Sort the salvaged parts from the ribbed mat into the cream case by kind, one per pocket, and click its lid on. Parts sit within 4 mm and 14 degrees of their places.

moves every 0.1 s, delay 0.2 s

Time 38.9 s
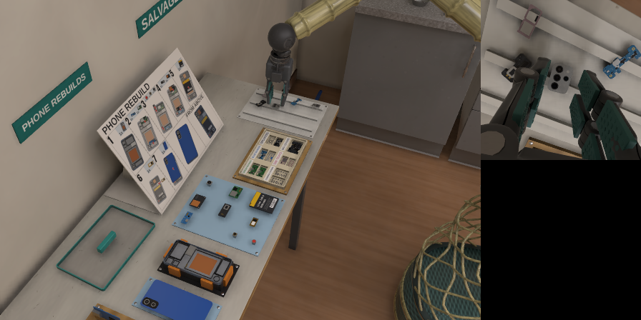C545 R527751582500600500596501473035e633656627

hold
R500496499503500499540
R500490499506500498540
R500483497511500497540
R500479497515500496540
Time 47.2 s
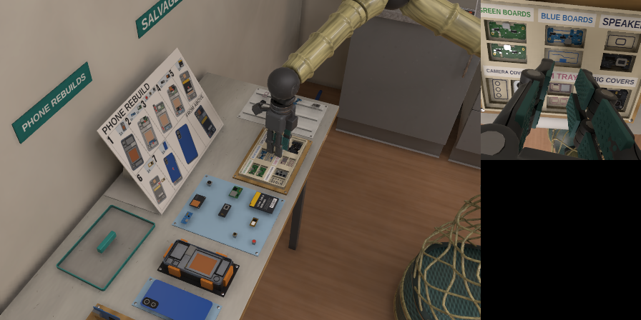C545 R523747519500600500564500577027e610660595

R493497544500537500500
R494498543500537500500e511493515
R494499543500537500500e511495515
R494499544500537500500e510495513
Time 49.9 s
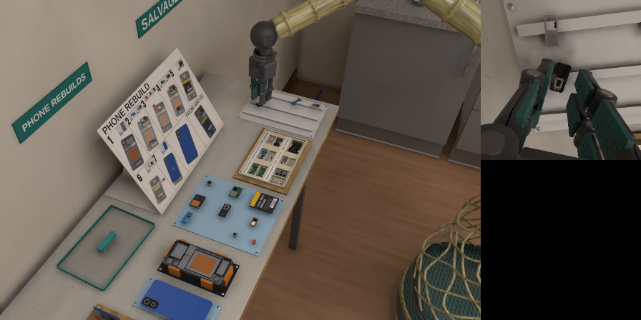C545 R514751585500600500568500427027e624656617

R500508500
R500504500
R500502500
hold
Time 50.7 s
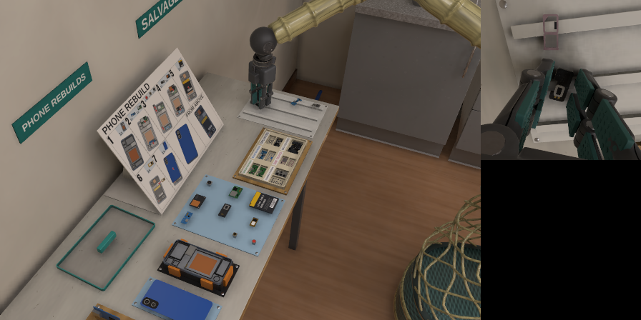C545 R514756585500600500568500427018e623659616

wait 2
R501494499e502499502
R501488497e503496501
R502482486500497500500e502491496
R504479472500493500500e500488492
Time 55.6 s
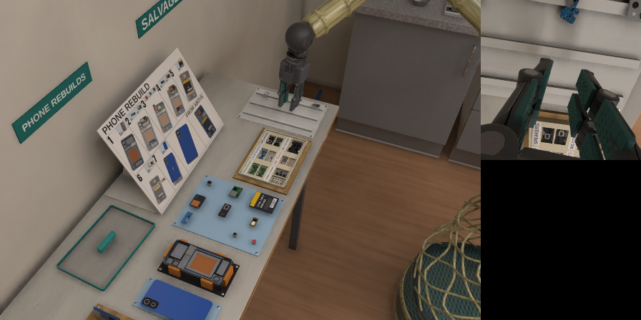C545 R539745574492599491583501444030e646649635

R514511526e519509519
R506511512500501500500
R501508504
hold
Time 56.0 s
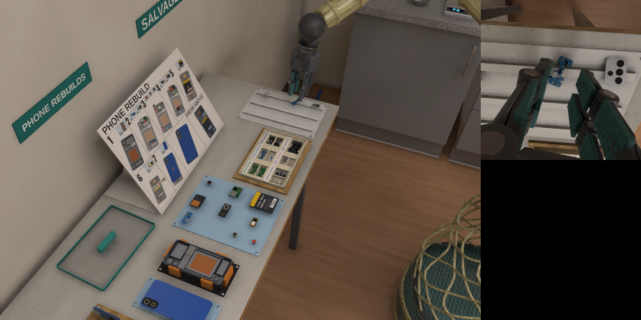C545 R547750589490599487579500439030e655653645

hold
hold
hold
hold
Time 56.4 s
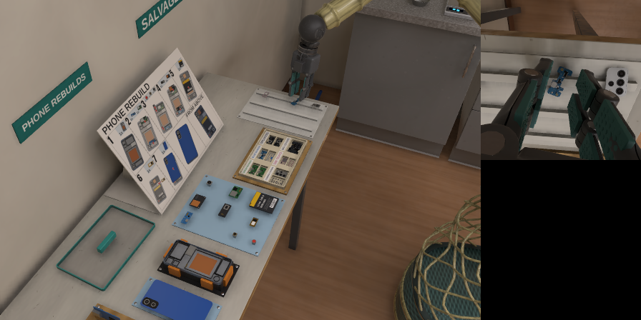C545 R547751590490599488579500438030e655653645

R500499499
R500499498
hold
hold
hold
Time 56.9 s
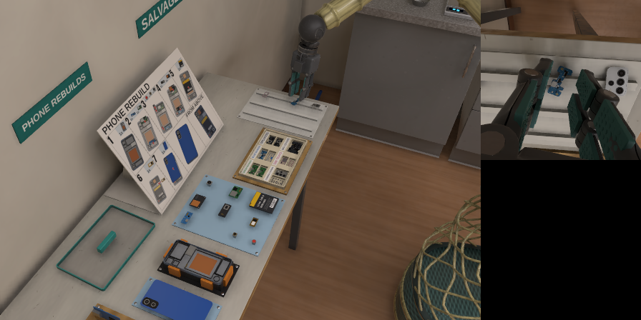C545 R547751589490599488579500438030e655653644

R500506500
R500512499
R500512499
R500508499
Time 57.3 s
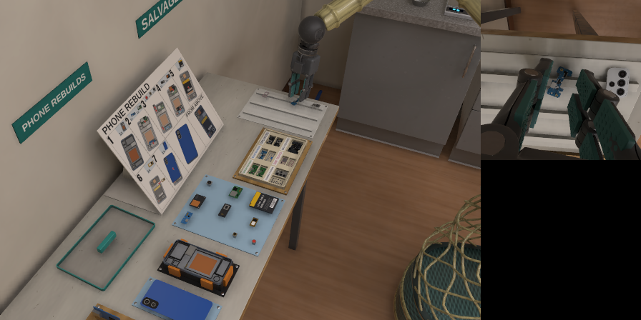C545 R547754589490599488579500438030e654654644

R500504499
hold
hold
R500500500500500500484
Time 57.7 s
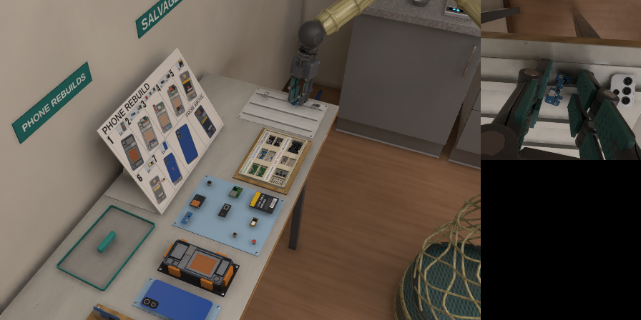C545 R547756589490599488579500439030e653654644

hold
hold
hold
hold
hold
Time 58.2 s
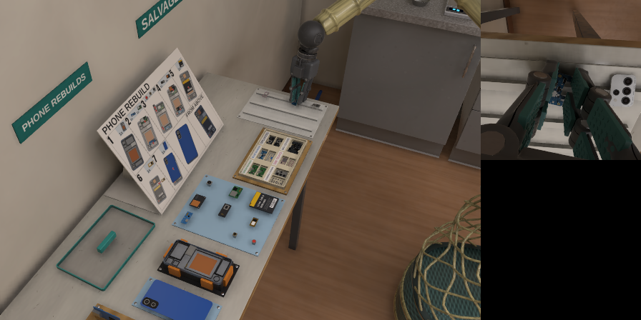C545 R547756589490599488579500439018e653654644

R500495498
R499488494
R494483483e493493491
R488482470501498499500e484491483
R484486460502496498500e474490474
R482489455503496498500e470490469
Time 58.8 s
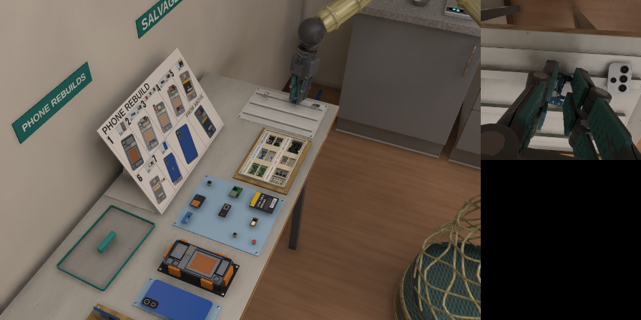C545 R545750584490599488579500439018e650651640

R482493454503495499500e469492466
R482495454503494499500e469494465
R482497453503495498500e469497464
R481498453503495499500e469499462
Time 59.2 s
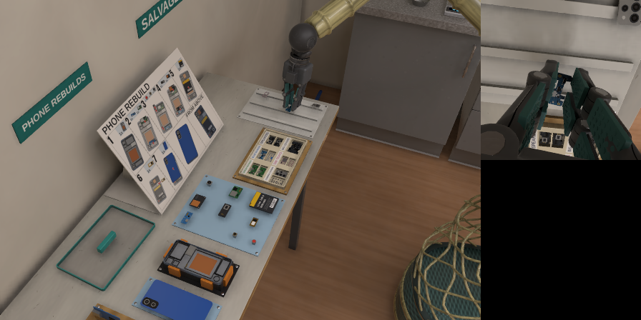C545 R537746565494599492583500445018e636648625

R481500454503494499500e471500461
R482501454503494499500e471502460
R482503453503495499500e472505459
R482505454503495498500e473507458
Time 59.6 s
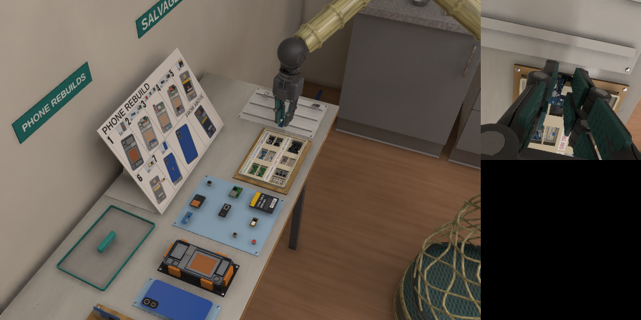C545 R529746544498600496588500452018e623648607

R483509457502496499500e476510461
R486511464501497500500e481510468
R492513478e487510481
R496511491
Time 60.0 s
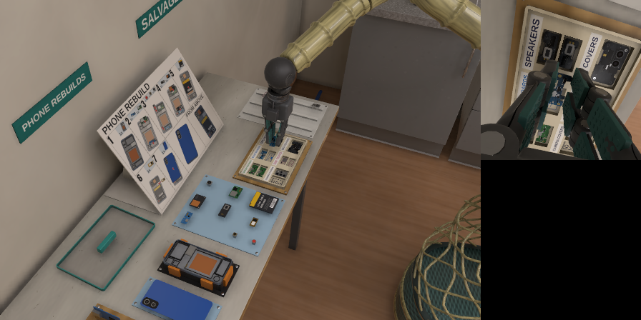C545 R521749525500600500591500458018e612652590

R499507498
hold
R501500500
hold
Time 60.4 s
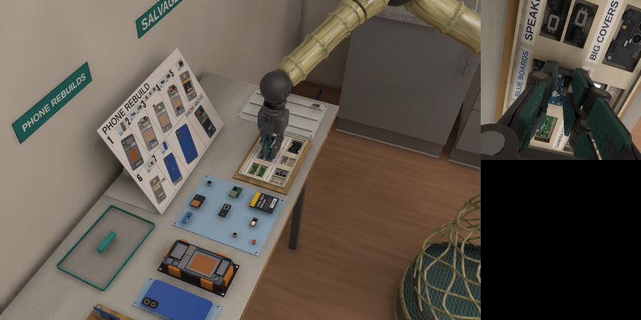C545 R519753520500600500591500459018e610654588

hold
hold
R500500501
hold
hold
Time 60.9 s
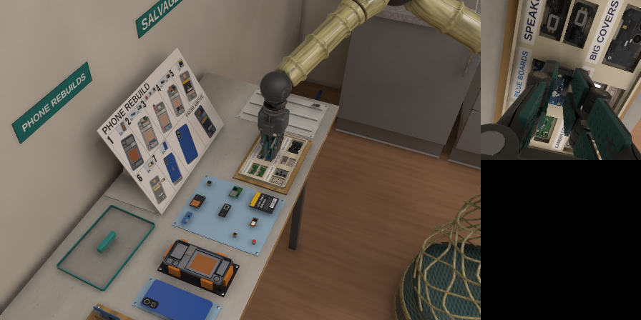C545 R519753520500600500591500459018e610654588

hold
R501503500
R501506500
R500505500
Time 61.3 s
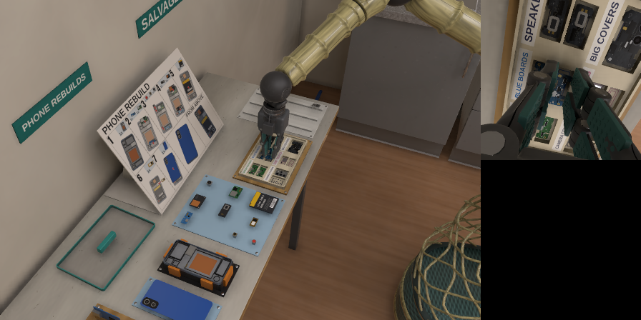C545 R519753521500600500591500459018e610654588

R500502500500500500510
R500500499500500500506
hold
hold
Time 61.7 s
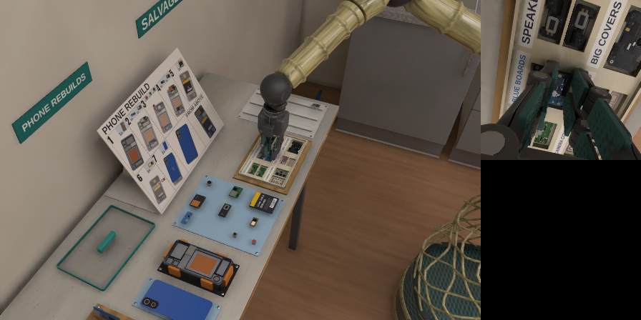C545 R519755521500600500591500459024e610655588

hold
hold
R501494501
R503487504500500500511
R511483515
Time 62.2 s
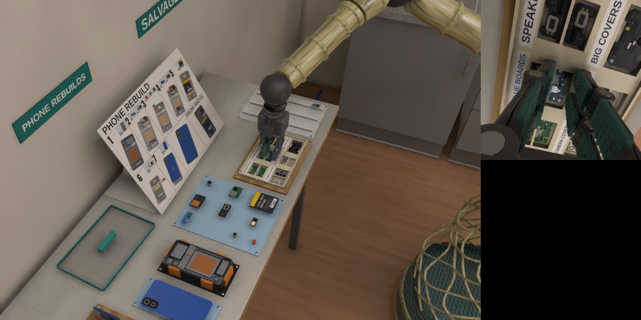C545 R519754521500600500591500459024e610654588

R519483527e519486527
R524486535500499500500e523487535
R527490539e525489537
R528493540e527490537
